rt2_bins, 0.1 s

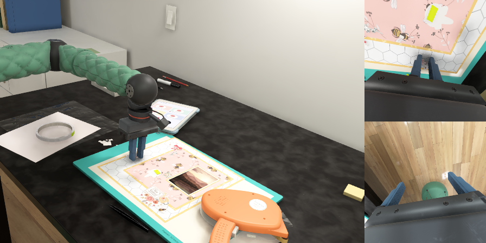R 805 7 174, 0 0 -100, 0 -100 0, 110. L 384 733 26, 0 -7 -100, -4 -100 7, 18. Camera 1115 134 603, -61 66 -44, 71 70 8

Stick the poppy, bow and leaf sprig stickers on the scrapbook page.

0 128 128 128 128 128 128 0 128 128 129 132 127 128 216
